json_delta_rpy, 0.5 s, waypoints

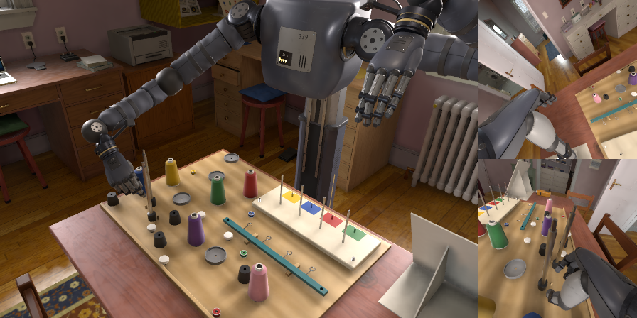R 556 -247 81, -37 18 -91, 45 90 0, 23, tips 15 20 124, 15 73 125, 6 44 74, -10 40 66, -21 39 60. L 394 359 469, 0 0 -100, -100 0 0, 96, tips 15 12 123, 21 -106 124, 4 -106 125, -13 -107 122, -28 -104 102. Base. Camera 1048 582 746, -65 -56 -52, -65 76 -1

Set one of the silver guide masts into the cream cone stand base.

{"right": {"position": {"x": -18.4, "y": 8.2, "z": -36.0}, "rotation": {"roll": -0.2, "pitch": -0.2, "yaw": 0.0}, "thumb": {"thumb_x": -0.1, "thumb_y": 0.5, "thumb_z": 0.0}, "index": {"index_x": -0.1, "index_y": 0.3, "index_z": 0.0}, "middle": {"middle_x": 0.0, "middle_y": 0.0, "middle_z": 0.3}, "ring": {"ring_x": -0.1, "ring_y": 0.0, "ring_z": 0.2}, "little": {"little_x": 0.3, "little_y": 0.0, "little_z": 0.0}}, "left": {"position": {"x": -0.3, "y": 0.3, "z": 0.1}}, "base": {"forward": 0.1, "left": 0.0, "turn_left": 0.0}}
